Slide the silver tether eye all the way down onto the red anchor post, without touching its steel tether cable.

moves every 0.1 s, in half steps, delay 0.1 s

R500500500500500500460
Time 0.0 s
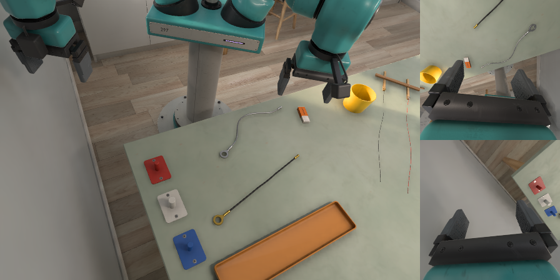C554 R434594355500600499599500485094 L563600356499600500401499514094

R500500500500476500460
R500500500500440500460
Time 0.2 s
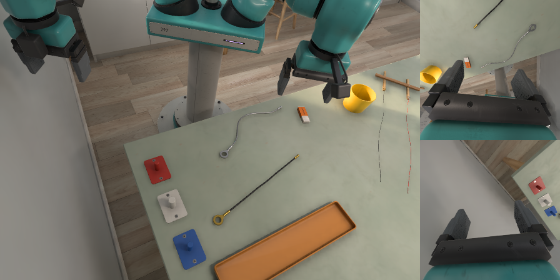C554 R434594354500600499599500488083 L563600356499600500401499514094

R500500500500418500460
R500500500500414500460
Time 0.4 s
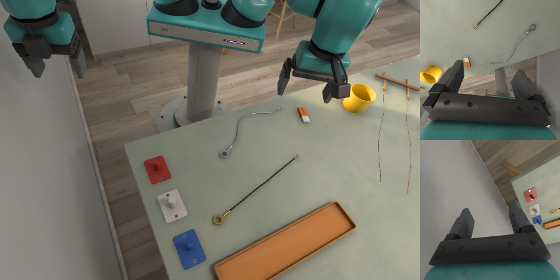C554 R434594354500600499599500515065 L563600356499600500401499514094

R518504499498426500465
R544512497498446498500
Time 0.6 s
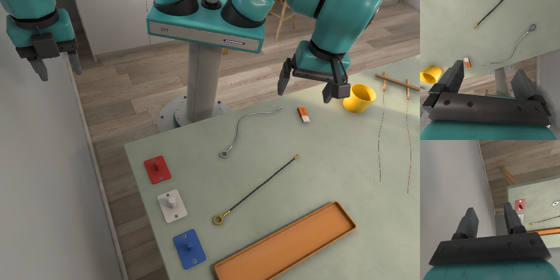C554 R435594354500600499589500545047 L563600356499600500401499514094

R564518496496460496500
R568520498496464496500
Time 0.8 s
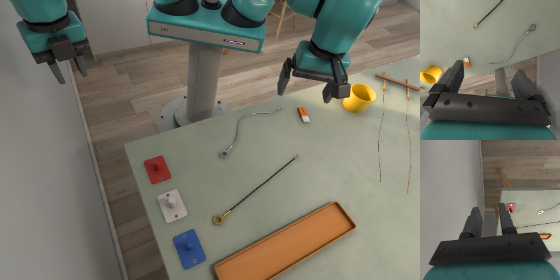C554 R443596354502600498577500564026 L563600356499600500401499514094

R568520498496464496500
R568520496496464496500
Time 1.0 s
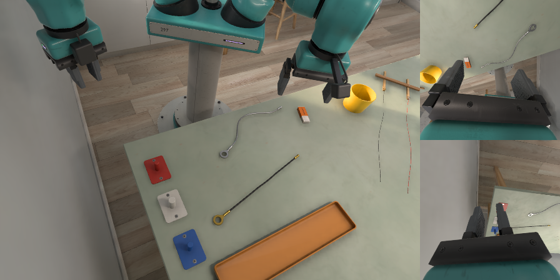C554 R448598354503600497570500572026 L563600356499600500401499514094

R566520498498464494500
R568520498498464494500
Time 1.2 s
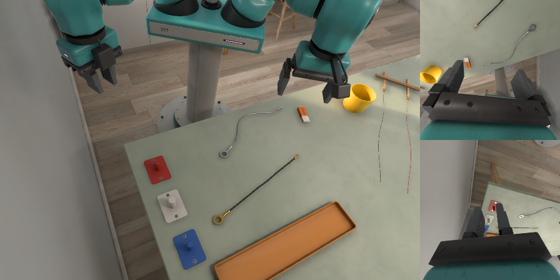C554 R458601353506600496556500583026 L563600356499600500401499514094

R566520496498466494500
R568522496498464494500
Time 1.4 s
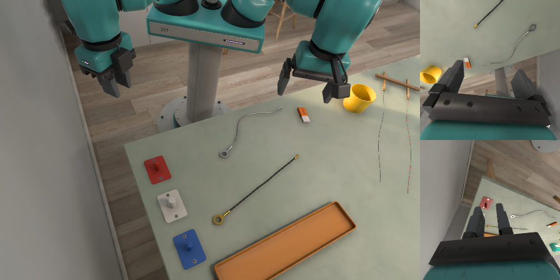C554 R463603353508600496548500588026 L563600356499600500401499514094

R566524498498464494500
R568524498498464494500
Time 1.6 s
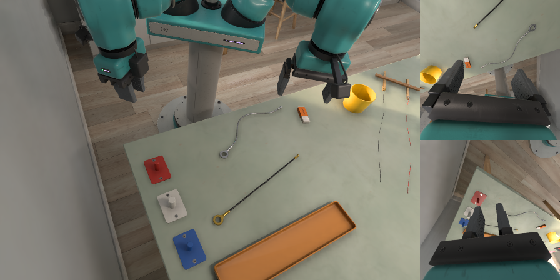C554 R471605353510599496535500594026 L563600356499600500401499514094

R566524498498464494500
R564524498500464494500
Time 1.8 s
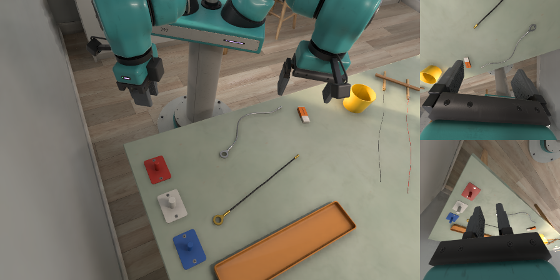C554 R478608352513599497521500598026 L563600356499600500401499514094

R564526498500464494500
R566526498500464494500
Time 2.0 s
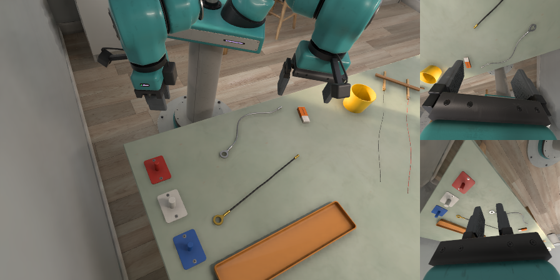C554 R485611352515599499507500600026 L563600356499600500401499514094

R566526500500464494500
R562528498502464494500
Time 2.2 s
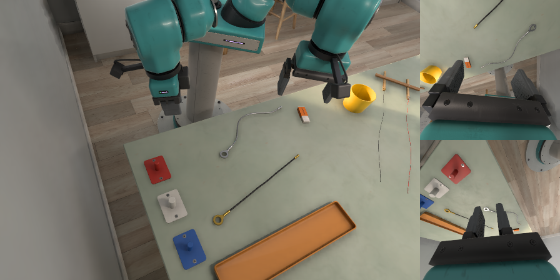C554 R493614352517599501493500600026 L563600356499600500401499514094

R564530498502464494500
R564532500502464494500
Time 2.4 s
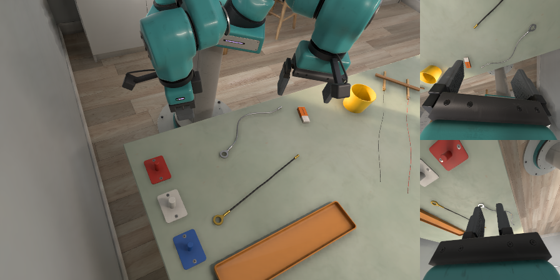C554 R502618352519598505476500597026 L563600356499600500401499514094

R560532500502464494500
R560534498502464496500
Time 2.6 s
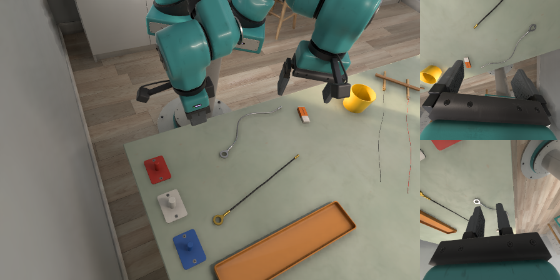C554 R509621352520598508463500593026 L563600356499600500401499514094

R560536498502464496500
R560536500504464494500
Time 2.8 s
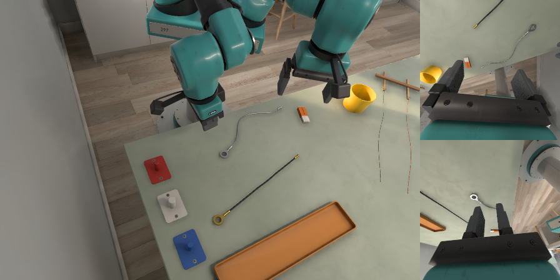C554 R515625352520597512450500586026 L563600356499600500401499514094

R558538500504464494500
R556542498504464496500
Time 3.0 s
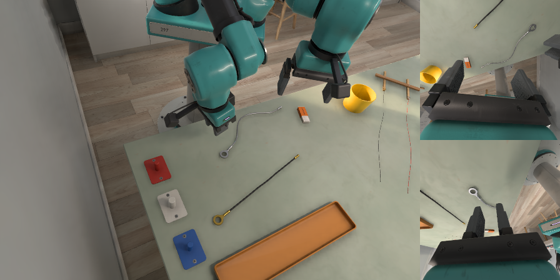C554 R520628352520597515441500581026 L563600356499600500401499514094

R550540499504466496500
R546540501504468496500
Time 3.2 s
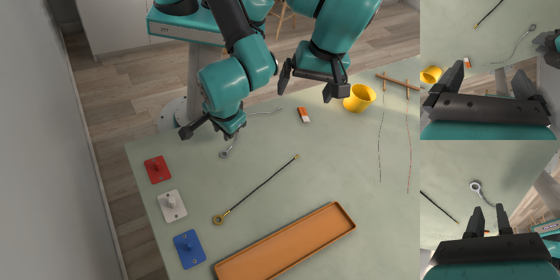C554 R526633351519596519430500572026 L563600356499600500401499514094

R530528500502478498500
hold
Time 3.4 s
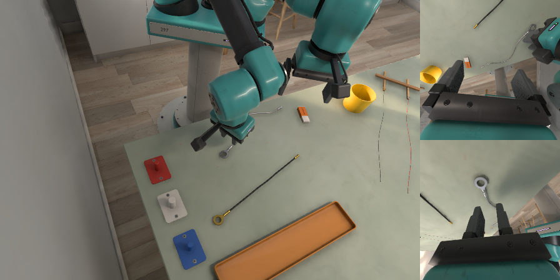C554 R531637352518596523423500563026 L563600356499600500401499514094

hold
R500500500
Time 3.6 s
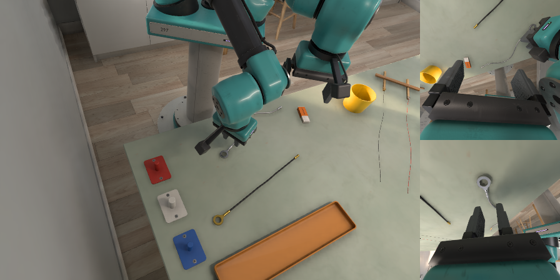C554 R531637351518596523421500562026 L563600356499600500401499514094

hold
R502510500
R502524500
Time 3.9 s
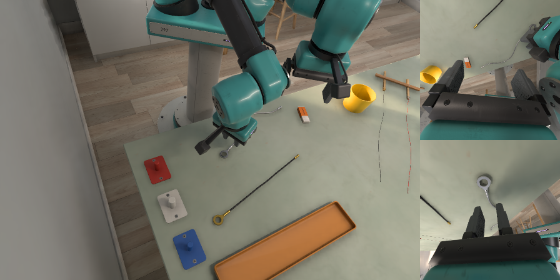C554 R532638351518596523422500562026 L563600356499600500401499514094

R502532500
R502532502500502498500
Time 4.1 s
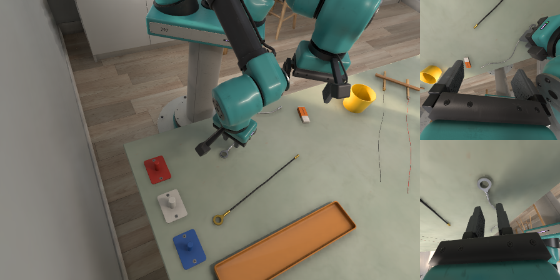C554 R532640351518596523422500562026 L563600356499600500401499514094

R502528500
R500520500
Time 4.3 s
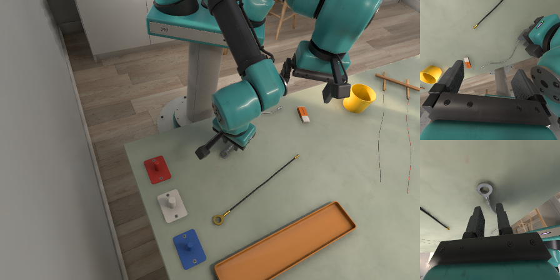C554 R532644352519596523422500563026 L563600356499600500401499514094

R500512500
hold
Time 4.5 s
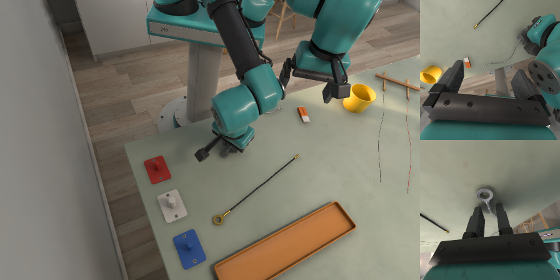C554 R532646352519595523422500563026 L563600356499600500401499514094

hold
R500500500500500500474
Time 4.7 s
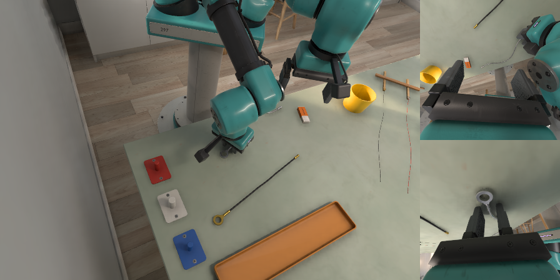C554 R532646352519595523422500563026 L563600356499600500401499514094

hold
hold
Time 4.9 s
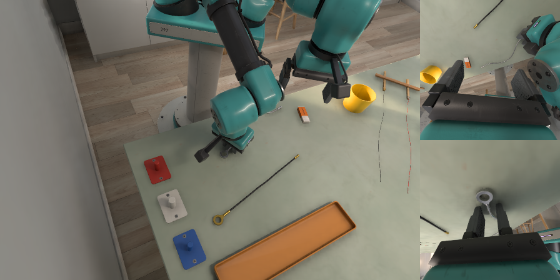C554 R532646352519595523422500563016 L563600356499600500401499514094

hold
hold
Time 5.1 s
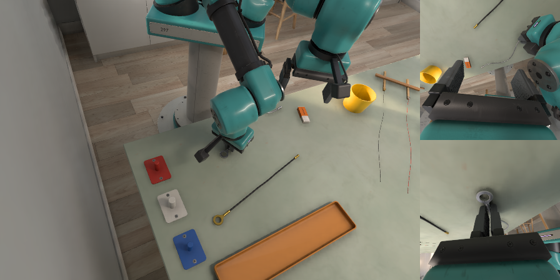C554 R532646352519595523422500563005 L563600356499600500401499514094

hold
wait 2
R498480498
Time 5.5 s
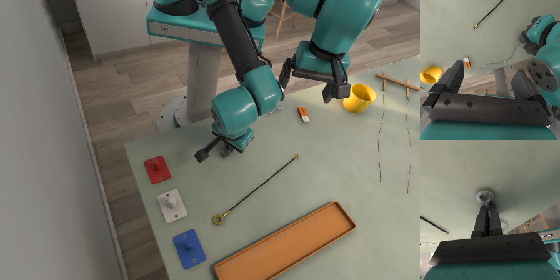C554 R532646352519595523422500563005 L563600356499600500401499514094

R492458497
R471444488500506500500
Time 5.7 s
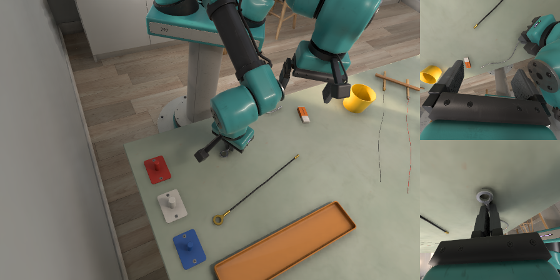C554 R532645351519595523422500563005 L563600356499600500401499514094

R449444481500512502500
R428454473500514500500
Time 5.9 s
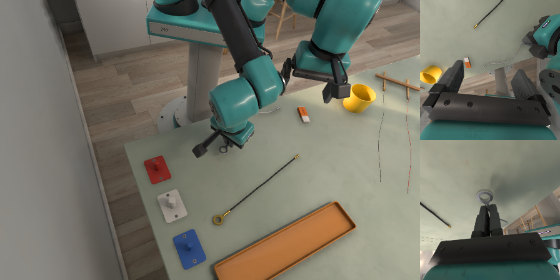C554 R529639350519596522423500564005 L563600356499600500401499514094

R416470467500514500500
R408486466500516500500
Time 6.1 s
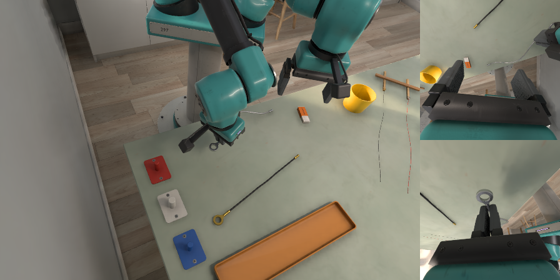C554 R522633348520596521427500568005 L563600356499600500401499514094

R408494466500516502500
R410500466500516502500
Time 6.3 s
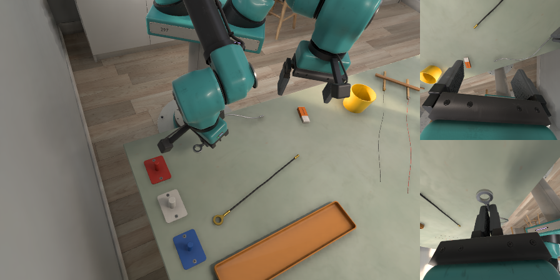C554 R512632344522596520431501573005 L563600356499600500401499514094

R418502469500514500500
R434502474500512500500
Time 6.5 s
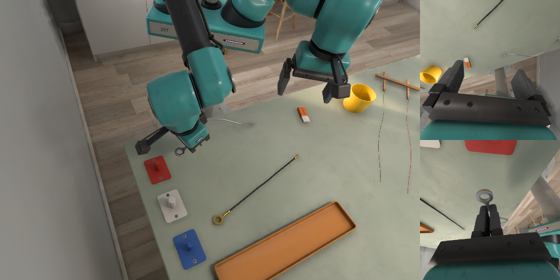C554 R499632339523596518437500578005 L563600356499600500401499514094

R453504483500508500500
R475502492500504500500
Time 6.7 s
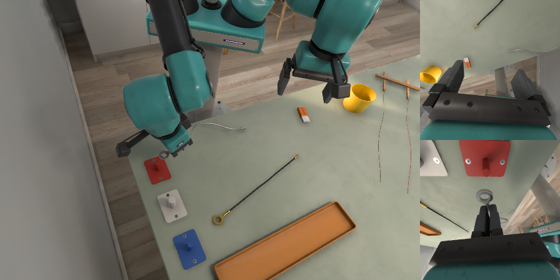C554 R494632337523596518440500580005 L563600356499600500401499514094

R492502497
hold
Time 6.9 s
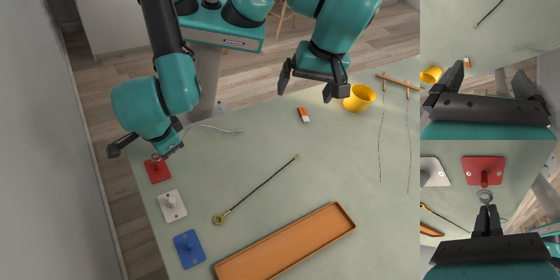C554 R490632336524596517441500581005 L563600356499600500401499514094

R500500500
R500500500
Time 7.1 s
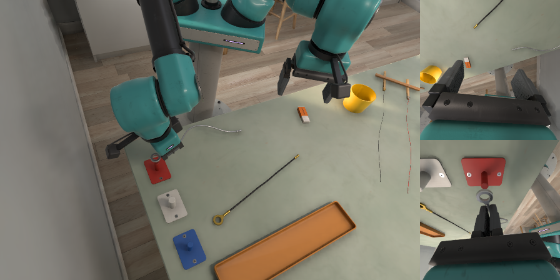C554 R490632336524596517441500581005 L563600356499600500401499514094

R500508500
R500516500
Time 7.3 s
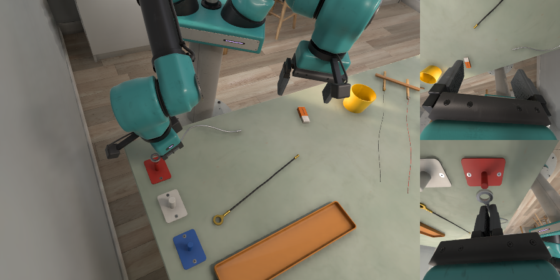C554 R490632336524596517441500581005 L563600356499600500401499514094

R500518500
R500516500
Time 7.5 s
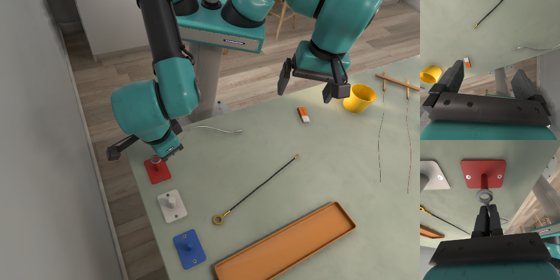C554 R490634336524596517441500581005 L563600356499600500401499514094

R500512500
R500510500
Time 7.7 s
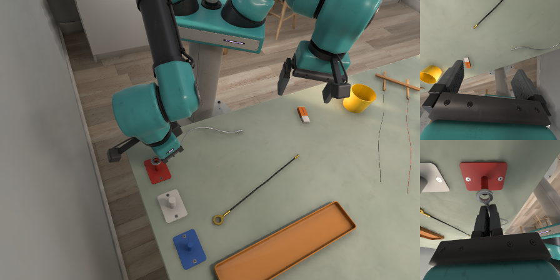C554 R490636336524596517441500581005 L563600356499600500401499514094

R500512500
R500512500
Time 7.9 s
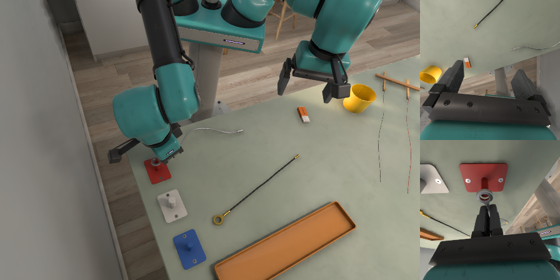C554 R490637336524596517441500581005 L563600356499600500401499514094

hold
R500502500
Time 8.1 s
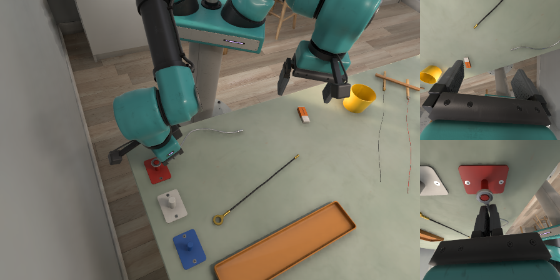C554 R490638336524596517441500581005 L563600356499600500401499514094

hold
hold
R500512500
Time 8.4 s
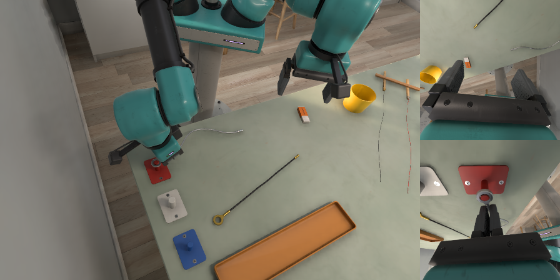C554 R490638336524596517441500581005 L563600356499600500401499514094

R500526500
R500530502
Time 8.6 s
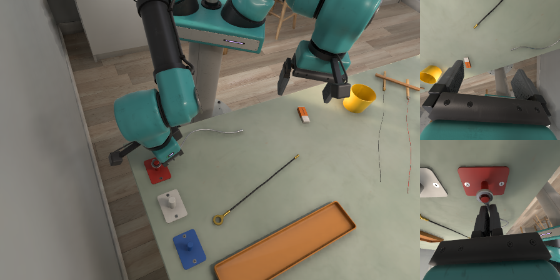C554 R490641336524596517441500581005 L563600356499600500401499514094

R500526500
R500520500
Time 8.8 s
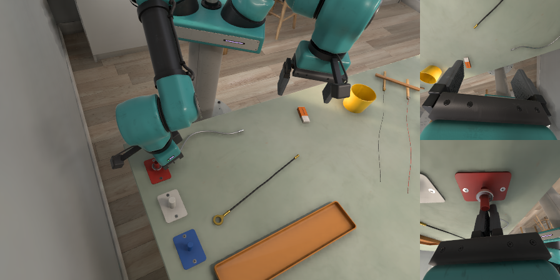C554 R490644336524596517441500581005 L563600356499600500401499514094

R500514500
R500506500
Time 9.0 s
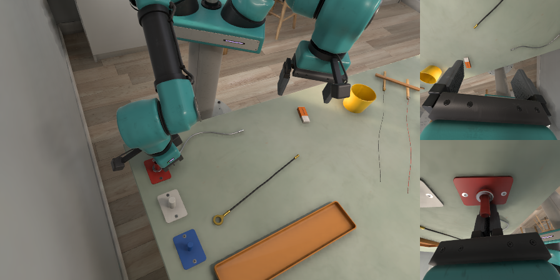C554 R490646336524596517441500581005 L563600356499600500401499514094

hold
hold
R500504500500500500512
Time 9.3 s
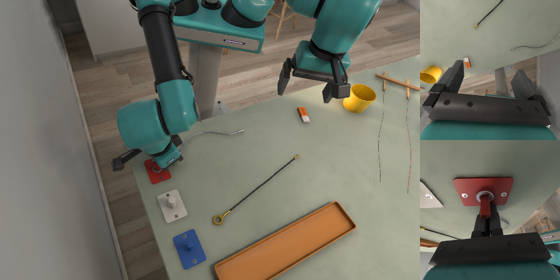C554 R490646336524596517441500581005 L563600356499600500401499514094

hold
hold
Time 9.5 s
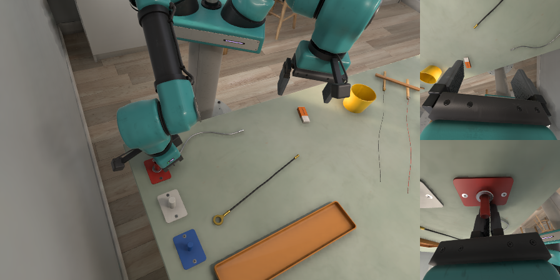C554 R490646336524596517441500581011 L563600356499600500401499514094

hold
R500494500500500500530
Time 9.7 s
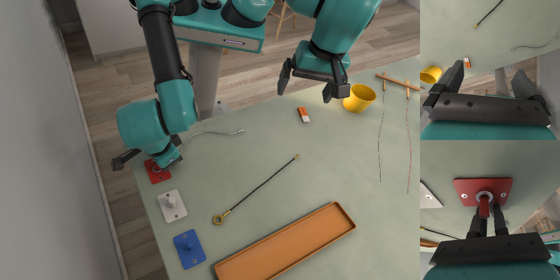C554 R490646336524596517441500581017 L563600356499600500401499514094

R500476500
R498452498
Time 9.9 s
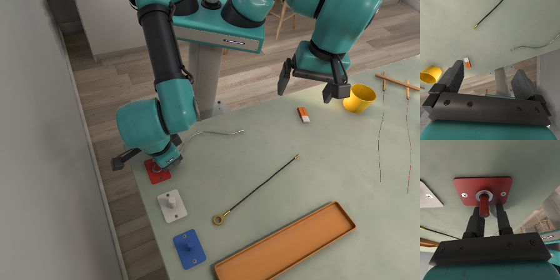C554 R490643336524596517441500581035 L563600356499600500401499514094

R492430495
R483416491
